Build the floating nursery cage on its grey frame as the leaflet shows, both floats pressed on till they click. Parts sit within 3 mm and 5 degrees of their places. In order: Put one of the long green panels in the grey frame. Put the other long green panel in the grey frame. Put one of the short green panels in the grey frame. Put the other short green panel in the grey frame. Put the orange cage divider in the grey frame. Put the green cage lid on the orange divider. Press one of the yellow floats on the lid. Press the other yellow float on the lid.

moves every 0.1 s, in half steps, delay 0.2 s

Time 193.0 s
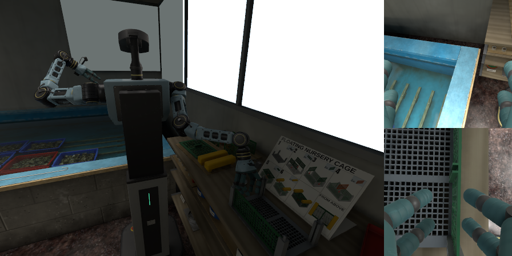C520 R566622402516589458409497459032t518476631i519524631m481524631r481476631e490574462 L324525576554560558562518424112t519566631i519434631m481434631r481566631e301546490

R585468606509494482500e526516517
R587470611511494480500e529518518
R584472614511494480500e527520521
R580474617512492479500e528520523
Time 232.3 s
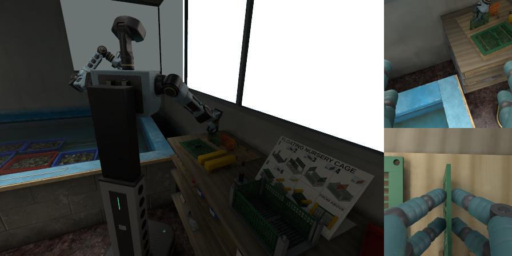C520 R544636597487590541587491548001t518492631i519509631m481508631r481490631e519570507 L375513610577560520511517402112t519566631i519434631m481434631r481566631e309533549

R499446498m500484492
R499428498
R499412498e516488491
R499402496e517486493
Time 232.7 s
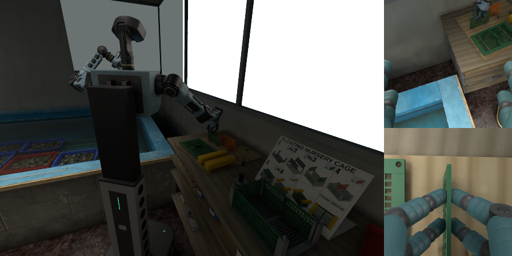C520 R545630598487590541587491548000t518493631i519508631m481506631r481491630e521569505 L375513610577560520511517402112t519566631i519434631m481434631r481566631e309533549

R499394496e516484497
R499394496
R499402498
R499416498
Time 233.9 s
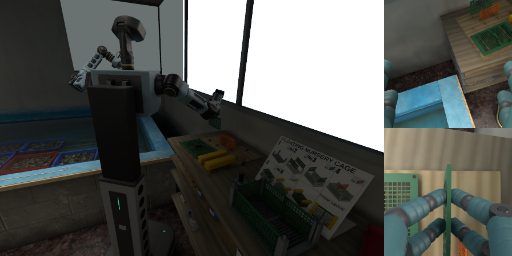C520 R544600598487590541587491548000t518493631i519508631m481506631r481491630e526564504 L375513610577560520511517402112t519566631i519434631m481434631r481566631e309533549

B495497500
B488492499
B478485499
B469479498
B461474498
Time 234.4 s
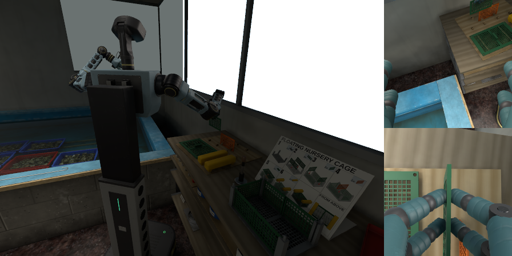C520 R546600594488591540587491548000t518493631i519508631m481506631r481491630e528564498 L376514607578560519511517402112t519566631i519434631m481434631r481566631e310533544

B454470497
B449466497
B444464496
B442462496
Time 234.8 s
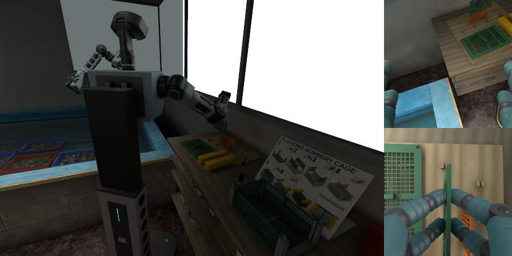C520 R555600571488590541588491547000t518493631i519508631m481506631r481491630e536564477 L386513585578560519510517402112t519566631i519434631m481434631r481566631e318533525

B441461496
B442461497
Rm500484491r500513493 B444463497
B447465497
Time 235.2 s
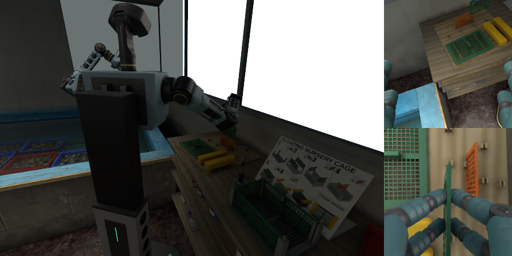C520 R566600542488590541588491546000t518493631i519508631m481506631r481491630e546564449 L397513558578560518509517402112t519566631i519434631m481434631r481566631e329533499

B452469497
B458473497
B466478497
B474483498
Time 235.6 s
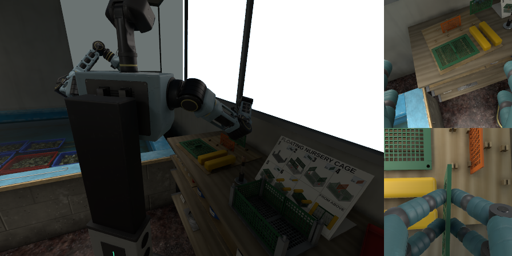C520 R575600518488590542589491545000t518493631i519508631m481506630r481491630e554564425 L406512535578560518508518402112t519566631i519434631m481434631r481566631e338533477

B483489499
B492495500
hold
hold
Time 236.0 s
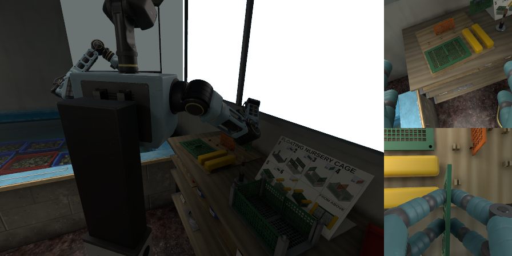C520 R579600508488590542589491545000t518493631i519508631m481505630r481491630e557564416 L410512526578560517508518402112t519566631i519434631m481434631r481566631e341533468

hold
hold
hold
hold
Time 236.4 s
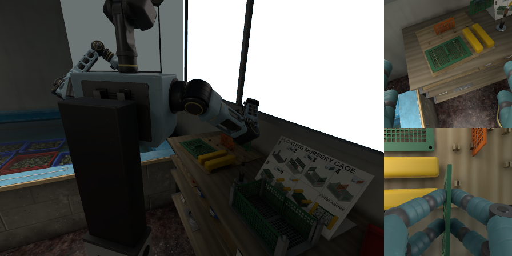C520 R578600510489590541589491545000t518493631i519508631m481505630r481491630e557564416 L409513528578560517508517402112t519566631i519434631m481434631r481566631e341533468

hold
hold
hold
hold
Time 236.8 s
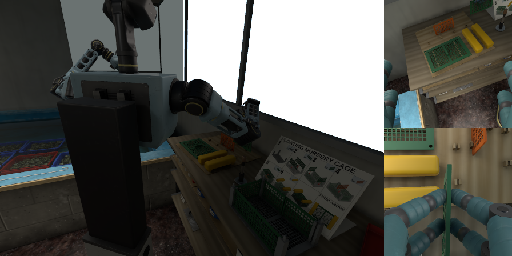C520 R578600509488590541589491545000t518493631i519508631m481505630r481491630e557564416 L409513527578560517508517402112t519566631i519434631m481434631r481566631e341533468

hold
hold
R500498487499502498500
R504498478499506498500
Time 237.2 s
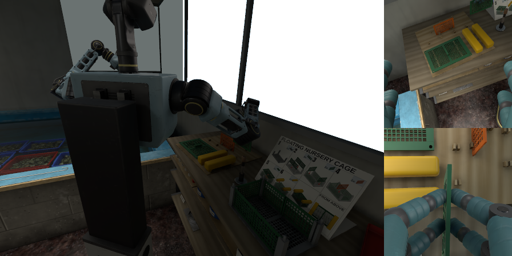C520 R578600509489590541589491545000t518493631i519508631m481505630r481491630e557564415 L409513527578560517508517402112t519566631i519434631m481434631r481566631e341533468

R509498455498512494500
R515498433496520493500
R520498404495528491500
R524498382495536489500r500513494e517506392
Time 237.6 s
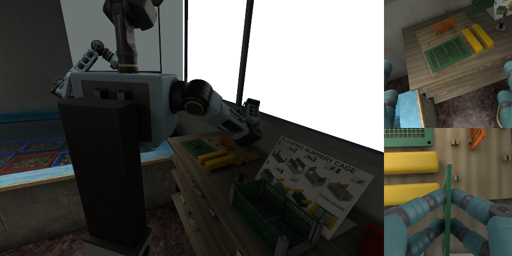C520 R579600504493591541591489540000t518493631i519508631m481505630r481491630e559565409 L409513527578560517508517402112t519566631i519434631m481434631r481566631e341533468

R526498366495540489500e513502379
R528498360493542490500e505496375
R526498356493544490500e495494376
R526500356493544492500e480500383
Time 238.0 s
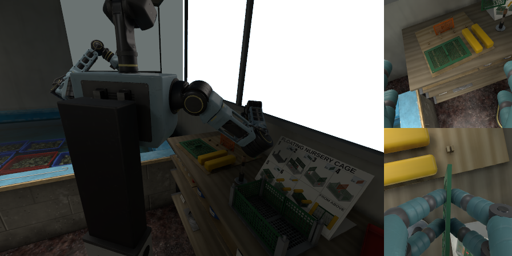C520 R584599484507592539597484520000t518493631i519508631m481505630r481491630e561565390 L409513527578560517508517402112t519566631i519434631m481434631r481566631e341533468

R526500356495544491500e464510390
R528500353496546493500e450518398
R527502351496546495500e437522406
R529502351495548497500e432522414
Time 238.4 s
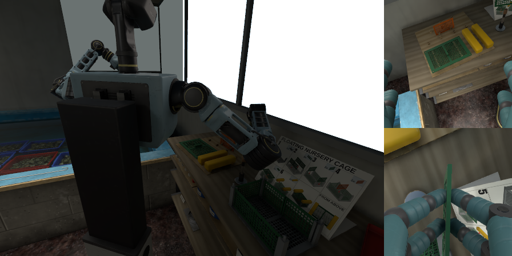C520 R588599461520592534598480497000t518493631i519508631m481505630r481491630e556567371 L409513527578560517508517402112t519566631i519434631m481434631r481566631e341533469

R529504351495548497500e428520422
R529506351496548499500e424516429
R527508351496548501500e424512436
R527508351498548501500e422510443
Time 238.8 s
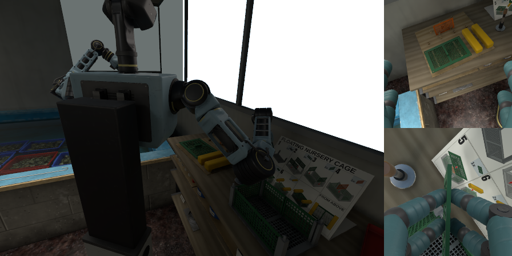C520 R593600437529592526594478472000t518493631i519508631m481505630r481491630e544570357 L409513527578560517508517402112t519566631i519434631m481434631r481566631e341533469

R527508351499548503500e424508450
R527508351501548502500
R529510351501550504500
R529510351504550505500
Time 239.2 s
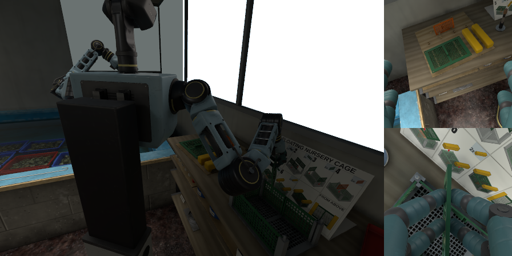C520 R598601414534592518584480449000t518493631i519508631m481505630r481491630e531572348 L409513527578560517508517402112t519566631i519434631m481434631r481566631e341533469

R529510351506550506500e441504479
R527510351508550506500e447504485
R528512353510550505500e455506489
R526512360512546505500e464502492
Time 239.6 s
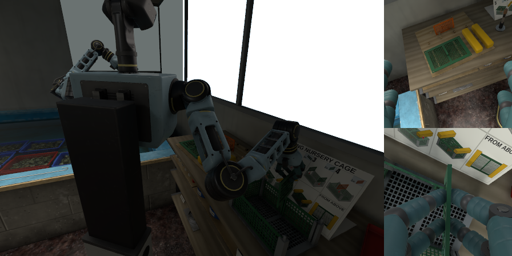C520 R603602390535593512567484428000t518493631i519508631m481505630r481491630e522572344 L409513527578560517508517402112t519566631i519434631m481434631r481566631e341533469

R522510376511542503500e474502496
R520508395509534503500e482500497
R514508422507526502500
R509506447504518501500
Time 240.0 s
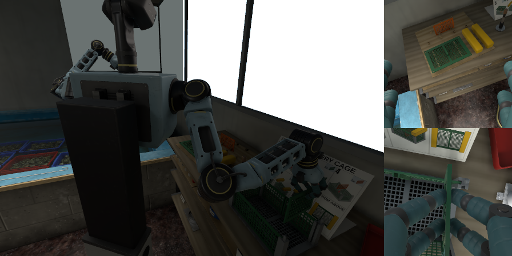C520 R607603370536593510549491413000t518493631i519508631m481505630r481491630e517572343 L409513527578560517508517402112t519566631i519434631m481434631r481566631e341533469

R504504472
Ri500483492r500512495
R500500494500502500500
R499500496
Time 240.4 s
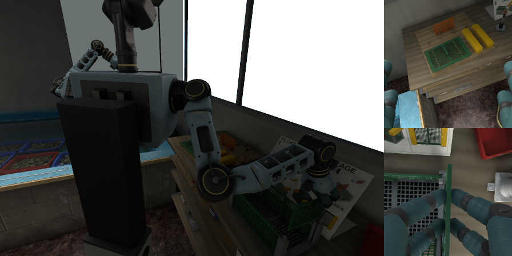C520 R608604364536593509542493409000t518493631i519508631m481505630r481490630e516572343 L409513527578560517508517402112t519566631i519434631m481434631r481566631e341533469

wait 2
R500504500
R498508501
R499518503503498501500
R499528503
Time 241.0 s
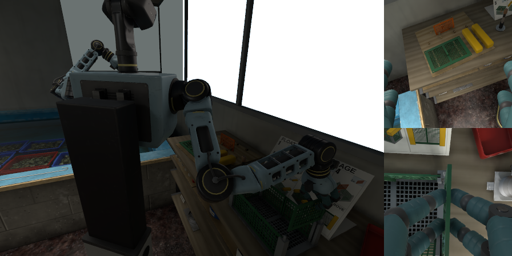C520 R608605363536593509542493409000t518493631i519508631m481505630r481490630e516572343 L409513527578560517508517402112t519566631i519434631m481434631r481566631e341533469

R498532501
R498532501
R499528498501500497500
R499522498503500495500
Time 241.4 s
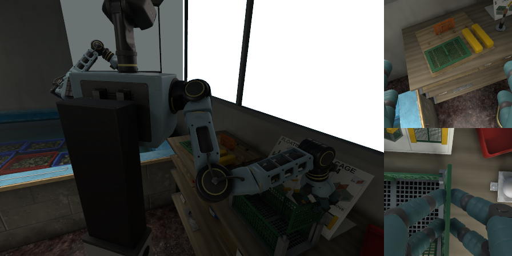C520 R608609364535593511542494410000t518493631i519508631m481505630r481490630e515573343 L409513527578560517508517402112t519566631i519434631m481434631r481566631e341533469

R495520497504500492500
R493518498505500490500
R493514498
R495512497
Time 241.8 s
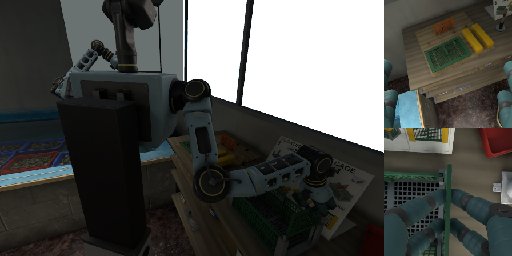C520 R608613364538592512542494410000t518493631i519508631m481505630r481490630e512574344 L409513527578560517508517402112t519566631i519434631m481434631r481566631e341533469

hold
hold
hold
hold
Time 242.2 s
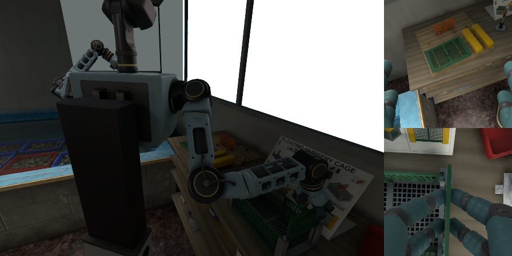C520 R607615364540591513542494409000t518493631i519508631m481505630r481490630e510575345 L409513527578560517508517402112t519566631i519434631m481434631r481566631e341533469

R499504498
R499512498
R499526498499500498500e495512510
R501540497e492516515
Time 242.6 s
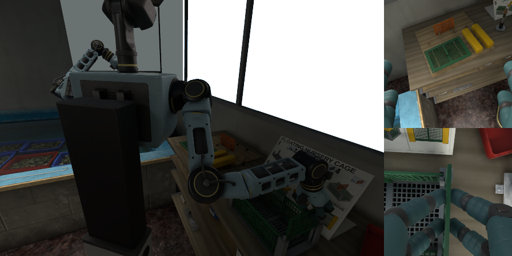C520 R607615364540591513542494409000t518493631i519508631m481505630r481490630e510575345 L409513527578560517508517402112t519566631i519434631m481434631r481566631e341533469

R501558497
R499568498
R499574498
R497572499
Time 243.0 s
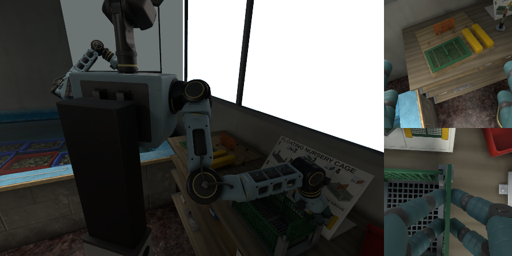C520 R608623364541590513542494409000t518493631i519508631m481505630r481490630e509578347 L409513527578560517508517402112t519566631i519434631m481434631r481566631e341533469

R499562498
R499550498
R499532498e500510513
R499520498
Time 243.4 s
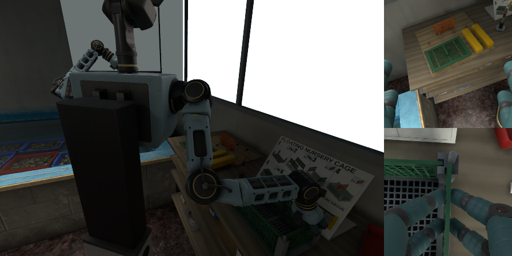C520 R608634364541590513542494409000t518493631i519508631m481505630r481490630e509579349 L409513527578560517508517402112t519566631i519434631m481434631r481566631e341533469

hold
hold
hold
hold
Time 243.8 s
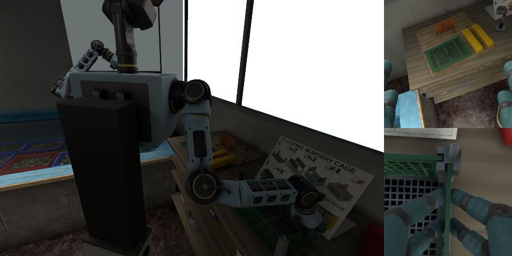C520 R607636364541590513542494409000t519493631i519508631m481505630r481490630e509580350 L409513527578560517508517402112t519566631i519434631m481434631r481566631e341533469

R499500498t500506498i500491496m500492497r500506498
R499496498t499500500i500501500m500501500r500499500
R499480498t500498500i500502500m500502500r500498500
R499460498t500496500i500504500m500504500r500496500
R501432497502500499500t500489500i500510500m500512500r500490500
R501408497t500485500i500515500m500516500r500486500e504482480
R501386497t500488500i500512500r500491500e507480477
